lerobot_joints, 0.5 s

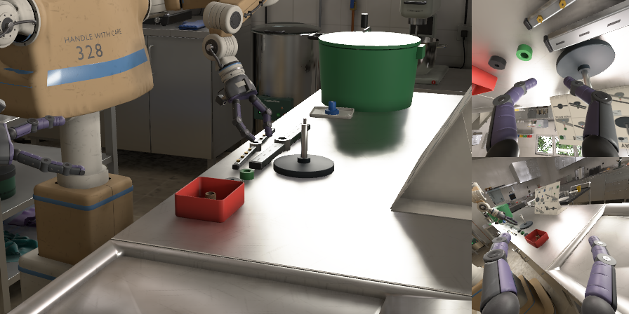R joints -4 69 24 70 -81 54 128, 371 -462 223, 56 82 -14, 75 -57 -34, 126, tips 0 -74 146, 0 74 147. L joints 100 31 -111 132 -68 -38 83, 402 180 95, 54 -13 -83, 24 97 0, 43, tips 0 30 146, 0 -30 146. Torso joints 577. Base. Camera 1250 -1435 585, -47 83 -29, 87 49 0
{"right_j1.pos": -4.0, "right_j2.pos": 69.2, "right_j3.pos": 24.1, "right_j4.pos": 70.0, "right_j5.pos": -81.1, "right_j6.pos": 54.3, "right_j7.pos": 127.9, "right_grip.pos": 100, "right_thumb_x.pos": 0.0, "right_thumb_y.pos": -74.4, "right_thumb_z.pos": 146.1, "right_index_x.pos": 0.0, "right_index_y.pos": 73.6, "right_index_z.pos": 146.7, "left_j1.pos": 100.1, "left_j2.pos": 31.1, "left_j3.pos": -111.4, "left_j4.pos": 131.5, "left_j5.pos": -68.2, "left_j6.pos": -37.9, "left_j7.pos": 83.0, "left_grip.pos": 34, "left_thumb_x.pos": 0.0, "left_thumb_y.pos": 30.0, "left_thumb_z.pos": 145.6, "left_index_x.pos": 0.0, "left_index_y.pos": -30.1, "left_index_z.pos": 146.1, "t1.pos": 577.2, "forward.pos": 0.0, "left.pos": 0.0, "turn_left.pos": 0.0}

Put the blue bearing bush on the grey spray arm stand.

{"right_j1.pos": -4.0, "right_j2.pos": 69.3, "right_j3.pos": 23.8, "right_j4.pos": 69.9, "right_j5.pos": -80.9, "right_j6.pos": 54.4, "right_j7.pos": 127.7, "right_grip.pos": 100, "right_thumb_x.pos": 0.0, "right_thumb_y.pos": -74.4, "right_thumb_z.pos": 146.1, "right_index_x.pos": 0.0, "right_index_y.pos": 73.6, "right_index_z.pos": 146.8, "left_j1.pos": 101.1, "left_j2.pos": 56.3, "left_j3.pos": -115.8, "left_j4.pos": 137.9, "left_j5.pos": -64.9, "left_j6.pos": -41.1, "left_j7.pos": 73.5, "left_grip.pos": 35, "left_thumb_x.pos": 0.0, "left_thumb_y.pos": 29.9, "left_thumb_z.pos": 145.6, "left_index_x.pos": 0.0, "left_index_y.pos": -30.8, "left_index_z.pos": 146.0, "t1.pos": 578.0, "forward.pos": 0.0, "left.pos": -0.1, "turn_left.pos": 0.0}
